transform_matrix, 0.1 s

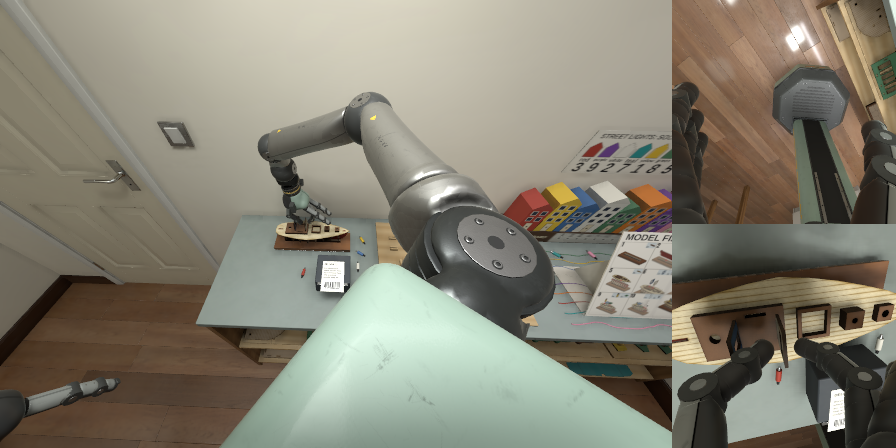R 552 -426 142, -13 -10 -99, -79 -59 17, 16, tips 0 -17 145, 23 93 137, 0 16 147, -23 93 137. L 432 222 303, 0 0 -100, 0 -100 0, 126, tips 0 76 145, 23 -74 147, 0 -74 147, -23 -74 147. Base. Head -51 49. Camera 105 -61 768, 41 -51 -75, -78 -63 0
right matrix: 0.596 -0.792 -0.135 0.552 -0.803 -0.587 -0.102 -0.426 0.001 0.169 -0.986 0.142; gripper: 0.016; thumb: 0.000 -0.017 0.145; index: 0.023 0.093 0.137; middle: 0.000 0.016 0.147; ring: -0.023 0.093 0.137
left matrix: 1.000 0.001 -0.002 0.432 0.001 -1.000 0.000 0.222 -0.002 0.000 -1.000 0.303; gripper: 0.126; thumb: 0.000 0.076 0.145; index: 0.023 -0.074 0.147; middle: 0.000 -0.074 0.147; ring: -0.023 -0.074 0.147
base: 0.000 0.000 0.000
head: -0.889 0.850

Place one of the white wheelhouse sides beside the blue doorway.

right gripper: 0.017; thumb: 0.000 -0.018 0.145; index: 0.023 0.102 0.130; middle: 0.000 0.017 0.147; ring: -0.023 0.100 0.131
left matrix: 1.000 0.001 -0.003 0.432 0.001 -1.000 0.000 0.222 -0.003 0.000 -1.000 0.303
head: -0.887 0.850
